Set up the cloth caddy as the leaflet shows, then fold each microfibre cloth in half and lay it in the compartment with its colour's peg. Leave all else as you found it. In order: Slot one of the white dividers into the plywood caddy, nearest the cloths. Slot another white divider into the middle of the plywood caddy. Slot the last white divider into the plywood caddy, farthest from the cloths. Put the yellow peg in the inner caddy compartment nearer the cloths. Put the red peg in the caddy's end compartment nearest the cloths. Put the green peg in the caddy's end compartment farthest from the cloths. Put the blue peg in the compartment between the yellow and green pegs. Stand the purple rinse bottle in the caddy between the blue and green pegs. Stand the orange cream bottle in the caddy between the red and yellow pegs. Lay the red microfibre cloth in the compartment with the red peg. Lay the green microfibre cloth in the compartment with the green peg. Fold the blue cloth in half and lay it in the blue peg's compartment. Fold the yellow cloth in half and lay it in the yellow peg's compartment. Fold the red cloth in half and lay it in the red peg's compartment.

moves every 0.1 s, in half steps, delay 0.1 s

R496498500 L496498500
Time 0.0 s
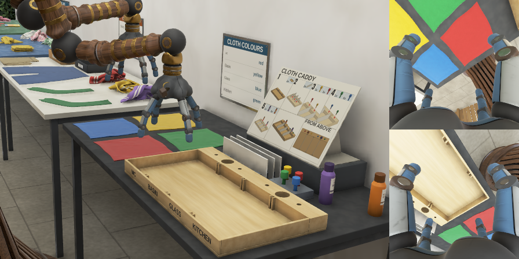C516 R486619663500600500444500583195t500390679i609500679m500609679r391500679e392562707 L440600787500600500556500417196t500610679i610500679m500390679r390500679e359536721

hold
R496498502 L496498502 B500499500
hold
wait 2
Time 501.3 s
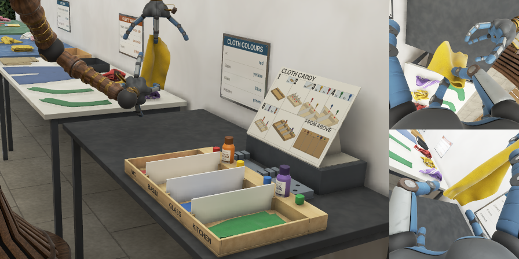C516 R444621839511499599599500489100t500440679i641500660m500560679r361500661e350580809 L458573859500600500510500401000t500504675i640500661m499485678r361500661e367476902

hold
hold
R500498500e497508494 L500498498500502500500
R500498502e493514489
R501498506e491514487 L498498496500502500500
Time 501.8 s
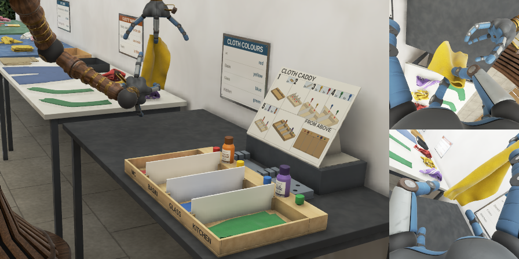C516 R444621840511500599599500489100t500440679i641500660m500560679r361500661e349580809 L459573859500600500510500400000t500504675i640500661m499485678r361500661e367476902

R501498510500500500500e493514487
R501498514e493512489 L498498498502504500500
R504498516500500500500e495512488
R504500518e497514488 L500498496500504500500
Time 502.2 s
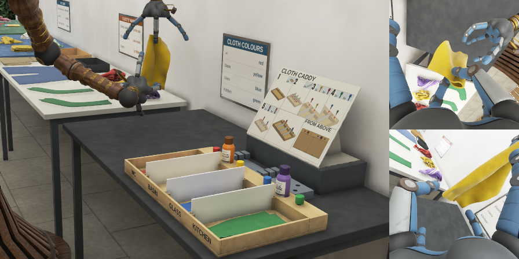C516 R445621843510500599599500490100t500440679i641500660m500560679r361500661e347583806 L458573859500600501507501400000t500504675i640500661m499485678r361500661e367476902

R504500518e497514488 L500498496500504500500
R504498516500500500500e497512488 L498498498500504500500
R502496516e499512488 L498498498500504500500
R502498518500500500500e497512488 L498498496500504500500
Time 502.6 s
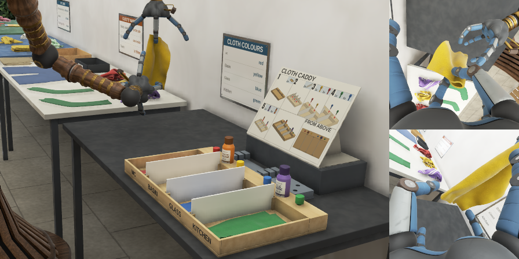C516 R446621847510500600600500490100t500440679i641500660m500560679r361500661e345586804 L458573859500600500504500400000t500504675i640500661m499485678r361500661e367477902

R500498518e499510488 L500498496500504500500
R500498516e501504494 L500498498500504500500
R502500516500500500500 L498500498500504500500
R502500518
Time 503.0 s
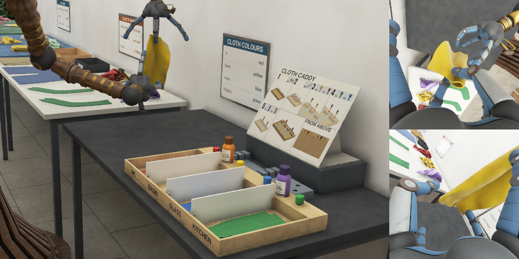C516 R447621852509500600600500491100t500440679i641500660m500560679r361500661e343587802 L459573859500600500501500400000t500504675i640500661m499485678r361500661e367477902

R502498516 L500498496500504500500
R499496514
R499498512 L498498496502502498500
R501498508 L498498496502502498500
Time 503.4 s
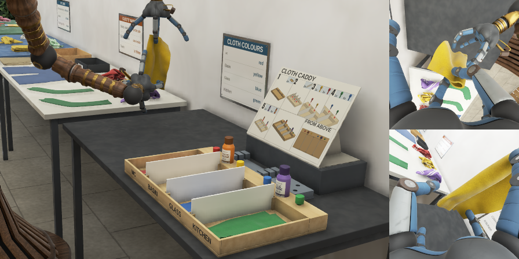C516 R447621855509500600600500491100t500440679i641500660m500560679r361500661e343587803 L459573859500600500499500400000t500504675i640500661m499485678r361500661e367477902

R500498502 L498498498500502500500
hold
hold
hold
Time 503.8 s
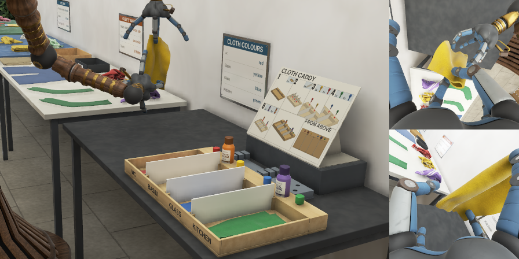C516 R447621857509500600600500491100t500440679i641500660m500560679r361500661e343586803 L459573859500600500498500400000t500504675i640500661m499485678r361500661e367477903

R498498498
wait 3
Rt500511502m500494502
Rt500509503m500495502
Rt500510502m500495502
Rt500513499m500493501
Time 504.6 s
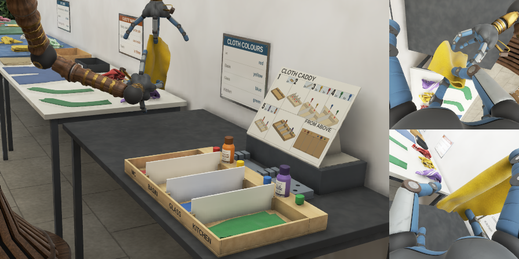C516 R447621857509500600600500491089t500448681i641500660m500556680r361500661e343586803 L459573859500600500498500400000t500504675i640500661m499485678r361500661e367477903

Rt500515498m500493500
Rt500515498m500492500
Rm500491500
Rm500491499
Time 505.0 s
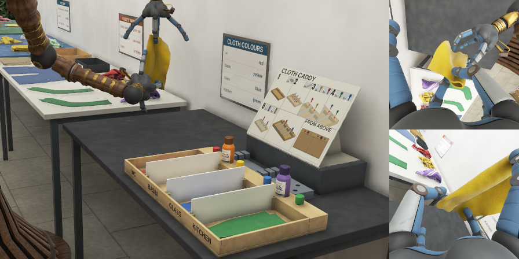C516 R447621857509500600600500491066t500463680i641500660m500549681r361500661e343586803 L459573859500600500498500400000t500504675i640500661m499485678r361500661e367477903

Rm500491499
Rm500490499
Rm500491499
hold
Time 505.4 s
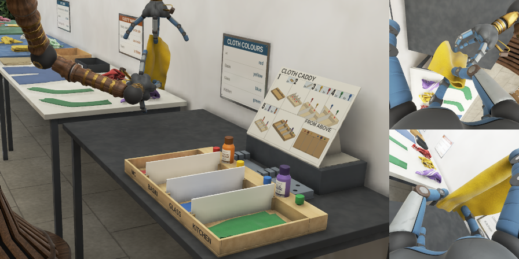C516 R447621857509500600600500491052t500468679i641500660m500539680r361500661e343586803 L459573859500600500498500400000t500504675i640500661m499485678r361500661e367477903

Rt500508501m500494500
Rt500510500m500494501
Rt500510499m500494500
Rt500510499m500494500
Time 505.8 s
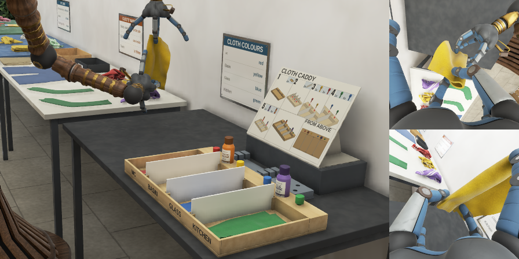C516 R447621857509500600600500491038t500473680i641500660m500531680r361500661e343586803 L459573859500600500498500400000t500504675i640500661m499485678r361500661e367477903

Rt500510499m500492499
Rt500511498m500492499
Rt500513495m500491497
Rt500515493m500490496
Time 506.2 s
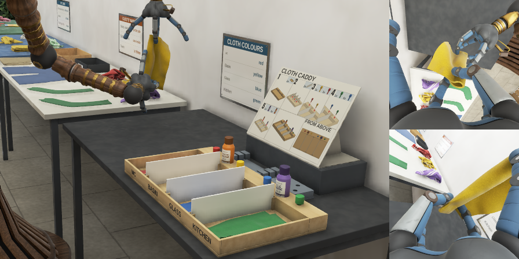C516 R447621857509500600600500491021t500484679i641500660m500524680r361500661e343586803 L459573859500600500498500400000t500504675i640500661m499485678r361500661e367477903

Rt500514493m500490496
Rm500491497
Rm500491497
Rm500490496
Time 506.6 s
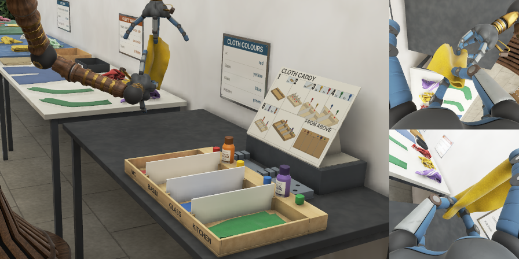C516 R447621857509500600600500491000t500497674i641500660m500517678r361500661e343586803 L459573859500600500498500400000t500504675i640500661m499485678r361500661e367477903

Rm500489495
Rm500489494
hold
Rm500489494
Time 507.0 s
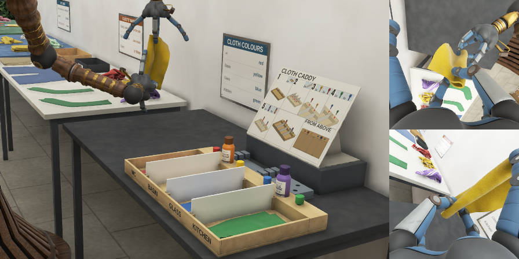C516 R447621857509500600600500491000t500497675i641500660m500516678r361500661e343586803 L459573859500600500498500400000t500504675i640500661m499485678r361500661e367477903

hold
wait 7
L498498496500498500500
R498498496 L498498496500496500500
R496498496 L498498496500492500500
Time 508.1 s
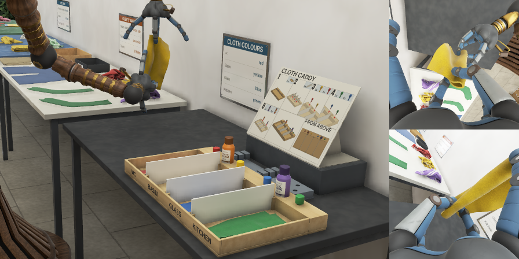C516 R447621857509500600600500491000t500497674i641500660m500516678r361500661e343586803 L458573859500600500498500400000t500504675i640500661m499485678r361500661e367477903

R491498495498500500500 L498498496500488500500
R489496495496498500500 L498500498500484500500
R489496495494498501500 L496500498500480500500
R487496493494498501500 L496500498500478500500
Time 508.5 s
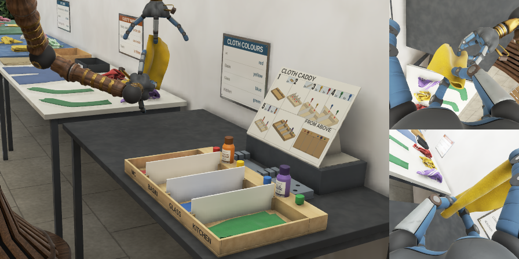C516 R446621856509502600600500491000t500497674i641500660m500516678r361500661e342586803 L458573859500600500508500400000t500504675i640500661m499485678r361500661e367477903

R485496493494500501500 L496500496500476500500
R487496491494500501500 L496500496500476500500
R485494493494498501500 L496500496500476500500
R485494493492498499500 L496502498500474500500
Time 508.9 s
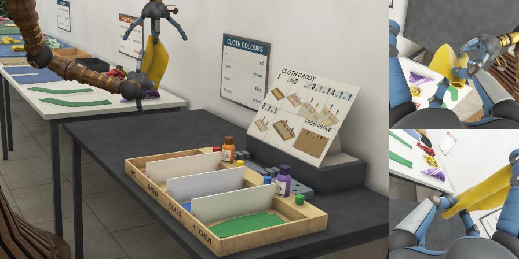C516 R443620855508507599600500492000t500497674i641500660m500516678r361500661e338586803 L458574859500600500526500403000t500504675i640500661m499485678r361500661e366476902

R487494493492498499500 L496502498500474500500
R487496491494498501500 L496502500500476500500
R485496491494498501500 L496502500502476500500
R485496491494498501500 L496502498502476500500
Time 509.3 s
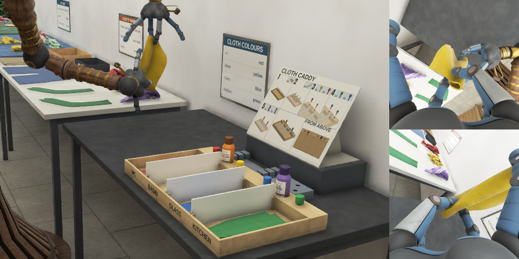C516 R440620854507513599600500493000t500497675i641500660m500516678r361500661e335586803 L457574859500600500544500410000t500504675i640500661m499485678r361500661e366475902

R485494491492498501500 L496500498500476500500
R487494491492498501500 L496500498500474500500
R485494491492498501500 L494502501500474500500
R485494491492498501500 L494502501500476500500
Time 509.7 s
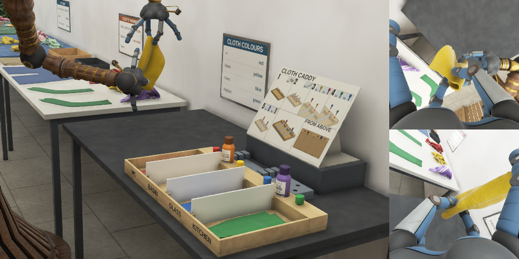C516 R437619853506519598600500494000t500497675i641500660m500516678r361500661e332586802 L456575860500600500561500421000t500504675i640500661m499485678r361500661e366474902

R485494491492498501500 L494502501500476500500
R485494489492498499500 L494502499500476500500
R485494489492498499500 L494502499500476500500
R485494489490498501500 L492504501500476500500
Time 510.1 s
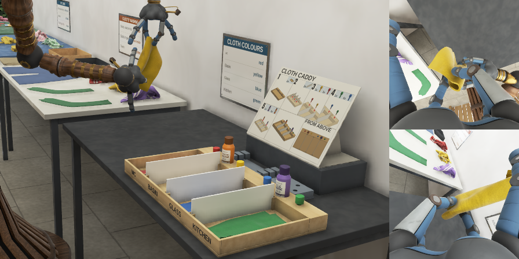C516 R434619851505525597600500495000t500497675i641500660m500516678r361500661e329586802 L455576860500600500574500432000t500504675i640500661m499485678r361500661e365473902

R487494487490498501500 L492504501502474500500
R485494487490498501500 L494504501502474500500
R485492489490498501500 L494504501500476500500
R485492487488498499500 L492504503500476500500e495510509
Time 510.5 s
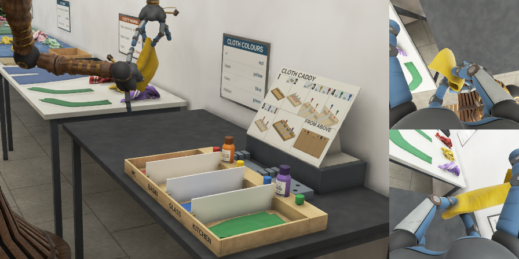C516 R431618849503533594600500497000t500497675i641500660m500516678r361500661e326586801 L454577861500600500587501450000t500504675i640500661m499485678r361500661e365471902

R483492488488498499500e492498501 L490504503500476500500e495522515
R481490488488498501500 L488504503500476500500e495518513
R481490488486498501500 L488506503500476500500
R480490484484496500500 L488508503500474500500
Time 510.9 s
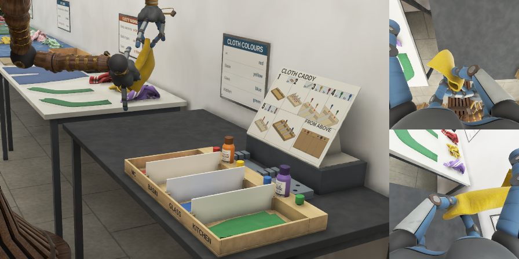C516 R427616847502542591600500498000t500497675i641500660m500516678r361500661e323586801 L452579863500600500595500468000t500504675i640500661m499485678r361500661e363473905

R478488482482496500500 L486510503500474500500
R478486480478498500500 L484510504500478500500
R474484480476496500500 L480512506500480500500
R474484482476496500500 L478514506502484500500
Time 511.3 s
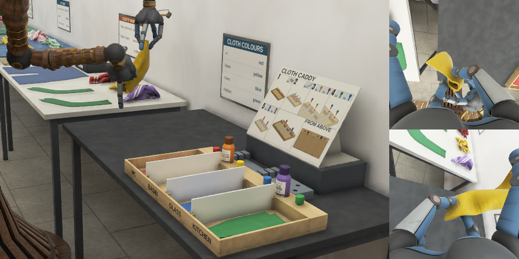C516 R422615843501555584600500500000t500497674i641500660m500516678r361500661e319587799 L449581864500600500599500487000t500504675i640500661m499485678r361500661e362472906

R474484482476496500500 L480514506502488500500
R476484482476496498500 L480512506500490500500
R480484482476496498500 L480512506500492500500
R478484484476496500500 L480514504500492500500e491512513
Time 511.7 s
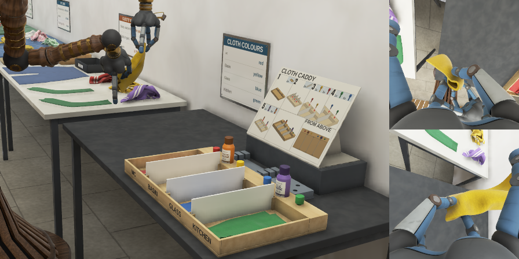C516 R417612839499570572600499502000t500497674i641500660m500516678r361500661e317589796 L445585866500600500600500498000t500504675i640500661m499485678r361500661e359472908

R480484484476496500500e508502501 L480514502500492500500e490522517
R483484486476496498500e499476528 L478516502500494500500e488526521
R483484488476496498500e488442557 L478516504500494500500e488524519
R481484490474496501500e485438556 L478514502500494500500e489516511
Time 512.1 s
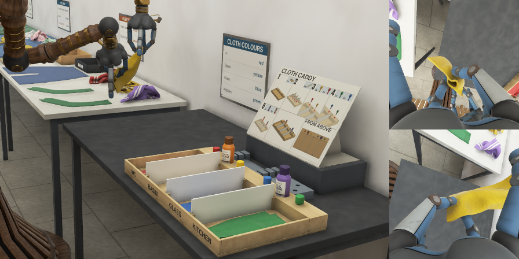C516 R413609836498581559600500504000t500497674i641500660m500516678r361500661e317588797 L441588867500600500600500503000t500504675i640500661m499485678r361500661e356474912

R481482490474498499500e488452541 L478514502500494500500e493510509
R483484488474498499500e489464529 L478514500500496500500e493508509
R485484489476498498500e492470523 L478514498500496500500
R485484491476496498500e494474519 L480514498502496500500
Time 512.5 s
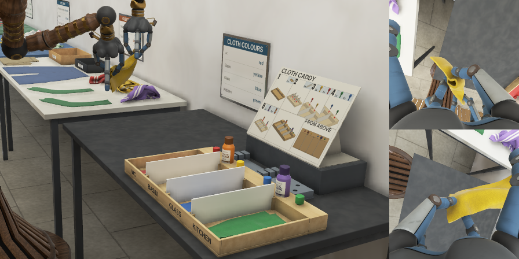C516 R409606833497592540600500507000t500497674i640500660m500516678r361500661e313577806 L436592869500600500600500508000t500504675i640500661m499485678r361500661e354476914

R485484491474496499500e493478515 L480516498
R485484493474498497500e490472517 L478514498500498500500
R483486494476498496500e484464520 L478514498
R483486494478498498500e484460522 L480514498500498500500
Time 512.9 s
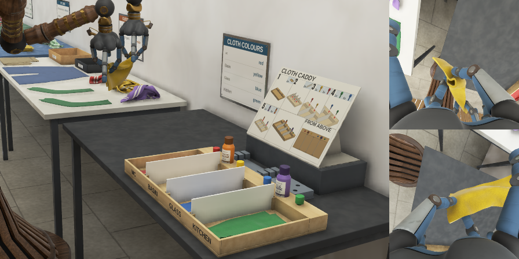C516 R406603831498598521600500509000t500497674i640500660m500516678r361500661e310571809 L432596869500600500599500510000t500504675i640500661m499485678r361500661e352476916

R487488495478498498500e486460521 L483512496
R491490495482498498500e488466517 L485510495
R494492497486498497500e491474513 L489506495
R494494497492500499500e493478511 L494502497
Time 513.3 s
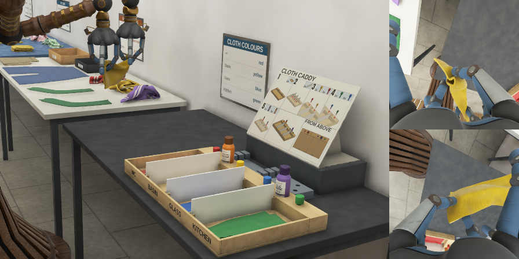C516 R403601830499600506599500511000t500497674i640500660m500516678r361500661e305563813 L428599869500600500599500511000t500504675i640500661m499485678r361500661e351476917

R496496496496500500500e495480511 L496502496
Re499486508
R498498498498500500500
L498498498
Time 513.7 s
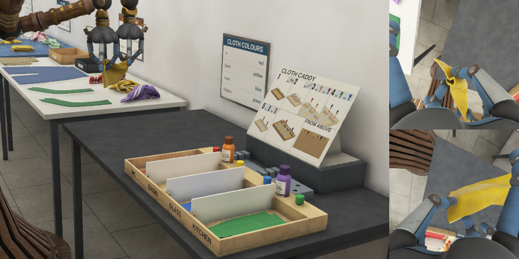C516 R402600829500600501599500511000t500497674i640500660m500516678r361500661e303559815 L427600869500600500599500511000t500504675i640500661m499485678r361500661e351477917

hold
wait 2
R500500496
L500498496
hold
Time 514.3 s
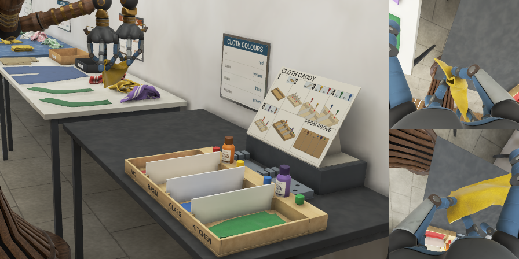C516 R402600829500600500599500511000t500497674i640500660m500516678r361500661e303559815 L427600869500600500599500511000t500504675i640500661m499485678r361500661e351477917

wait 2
Ri499500501r509500506
Ri489500508r510500507
Ri488500508r512500508
Ri488500508r512500507
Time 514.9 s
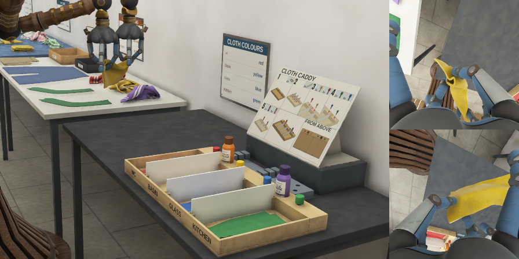C516 R402600829500600500599500511000t500497674i636500664m500516678r368500666e303559815 L427600869500600500599500511000t500504675i640500661m499485678r361500661e351477917

Ri488500507r513500507
Ri487500507r513500506
Ri487500506r513500506
Ri487500506r513500505
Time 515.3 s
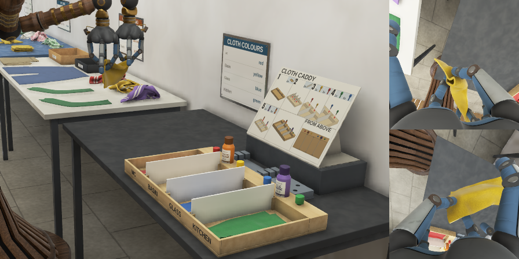C516 R402600829500600500599500511000t500497674i621500673m500516678r383500674e303559815 L427600869500600500599500511000t500504675i640500661m499485678r361500661e351477917

Ri487500505r513500505
Ri487500505r513500504
Ri487500504r514500504
Ri486500504r514500503
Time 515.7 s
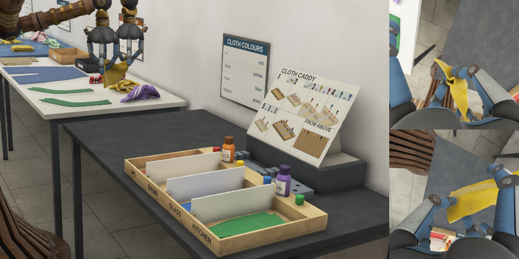C516 R402600829500600500599500511000t500497674i606500679m500516678r398500679e303559815 L427600869500600500599500511000t500504675i640500661m499485678r361500661e351477917

Ri486500503r514500503 Li499500500r508500506
Ri486500503r514500502 Li487500509r512500509
Ri486500502r514500502 Li484500510r516500510
Ri486500502r514500501 Li484500510r516500509
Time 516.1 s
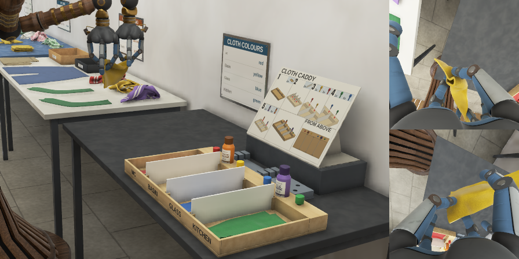C516 R402600829500600500599500511000t500497674i590500683m500516678r415500683e303559815 L427600869500600500599500511000t500504675i634500665m499485678r369500667e351477917

Ri486500501r514500501 Li483500509r517500508
Ri486500501r514500500 Li483500508r517500507
Rt500506496i486500500r514500500 Li483500507r517500507
Rt500506496i486500500m500489495r514500499 Li482500506r518500506
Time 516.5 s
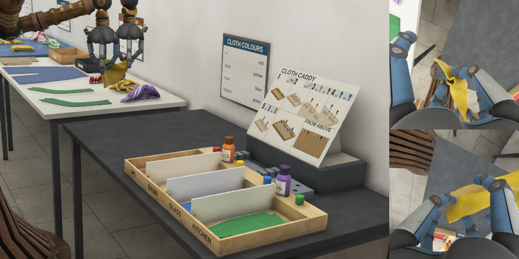C516 R402600829500600500599500511000t500495676i575500684m500515678r429500684e303559815 L427600869500600500599500511000t500504675i616500675m499485678r386500676e351477917

Ri486500499r512500499 Li482500505r518500505
Rt500506496i486500499r512500499 Li482500504r518500504
Rt500506496i487500498m500489494r510500499 Li482500503r518500503
Ri489500499m500488493r509500499 Li482500502r518500502
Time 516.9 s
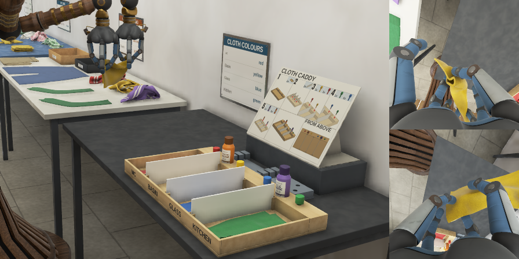C516 R402600829500600500599500511000t500494676i557500683m500514678r446500683e303559815 L427600869500600500599500511000t500504675i592500682m499485678r410500683e351477917

Ri490500499r509500499 Li482500502r518500501
Ri491500499r509500499 Li482500501r518500500
Ri490500499r508500499 Li482500500r518500500 B500499499
Ri491500499r508500499 Li482500499m501514493r518500499 B501494496
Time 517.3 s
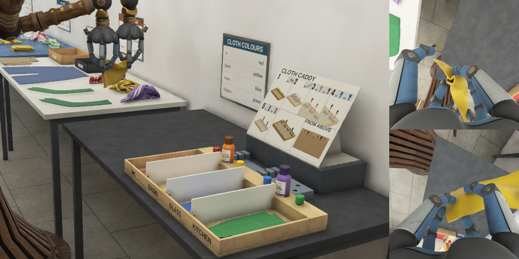C516 R402600829500600500599500511000t500494676i545500682m500514678r456500682e303559815 L427600869500600500599500511000t500505676i571500684m499486678r431500684e351477917

Ri491500499r508500499 Li484500499r516500499 B504485490
Ri491500498r508500499 Lt500492495i486500499m501514493r515500498 B506476483
Rt500507495i490500498r509500499 Li487500499m501514492r514500498 B508467477
Rt500508495i492500498r509500498 Li487500499m501515492r513500498 B509459471
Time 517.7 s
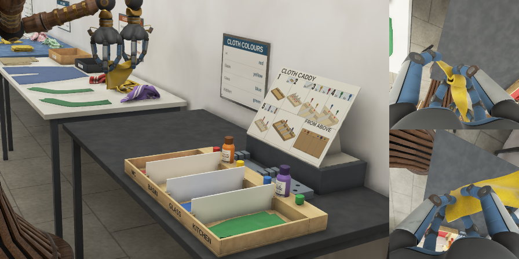C516 R410600820500600499600500507000t500495676i534500681m500514678r465500681e309559810 L435600859500600500600500507000t500506676i553500683m499487678r450500683e360477911

R499498494502500500500t500509494m500488494 Li488500499r512500498 B511452467
Rt500508495m500488493 Li488500498r512500498 B512446463
Rm500488493 Li488500498m501515491r512500498 B513441459
Li488500497r510500498 B513438456
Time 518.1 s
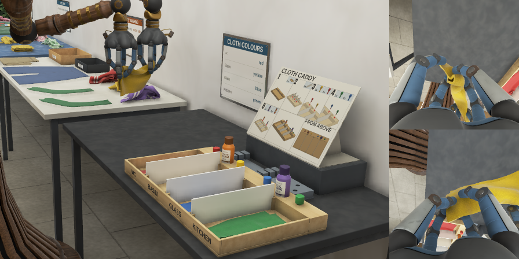C516 R430600789500600500600500496000t500496675i528500679m500515679r472500679e327559792 L460600825500600500600500496000t500506676i538500681m499487678r464500680e388477887

Li491500498 B513436455
Lt500490493 B513435454
Lt500492495 B514435454
Lm501516491 B514436455
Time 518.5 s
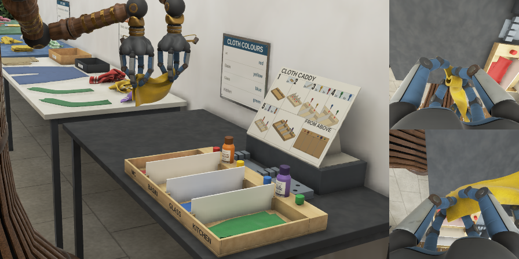C516 R450600747500600500598500482000t500496675i528500679m500515679r473500679e348559765 L485600778500600500598500482000t500504675i528500679m499485679r472500679e421477851

B513439457
B512444460
Lt500493495 B511449464
R496498500 Lm501516491 B510455469
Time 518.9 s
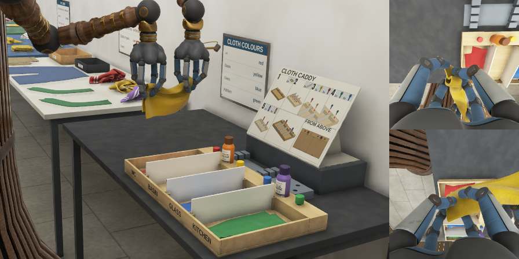C516 R463600706500600501595500469000t500496675i528500679m500515679r473500679e365559737 L502600733500600500595500469000t500504675i528500679m499485679r472500679e449476812

B509462474
B507471479
B505480485
B503489491
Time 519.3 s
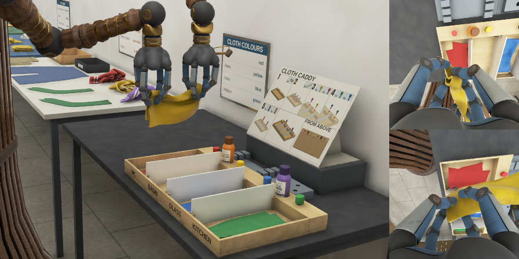C516 R468600683500600501593500463000t500496675i528500679m500515679r473500679e374559718 L509600707500600501593500463000t500504675i528500679m499486679r472500679e464476786

hold
hold
hold
hold
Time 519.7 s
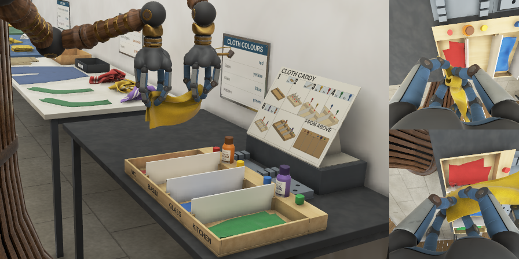C516 R469600679500600500592500461000t500496675i528500679m500515679r473500679e375559714 L510600702500600500592500461000t500504675i528500679m499486679r472500679e466476781

hold
hold
hold
hold
